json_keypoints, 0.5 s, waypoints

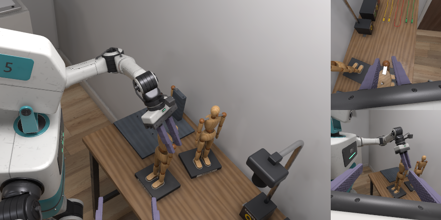R 335 -264 444, 6 98 -21, 100 -6 -3, 128. L 523 24 303, 41 -39 -83, -69 -73 0, 33. Base. Camera 270 -758 1346, 17 67 -73, 99 -13 11
{"right": {"points": [328.0, -381.5, 468.6, 260.9, -259.6, 445.6, 408.6, -269.0, 441.5]}, "left": {"points": [473.8, 70.7, 402.0, 504.4, 5.3, 302.6, 540.6, 43.4, 302.6]}, "base": [0.0, 0.0, 0.000]}

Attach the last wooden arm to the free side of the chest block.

{"left": {"points": [459.0, 93.2, 433.6, 489.6, 27.8, 334.2, 525.8, 66.0, 334.1]}}
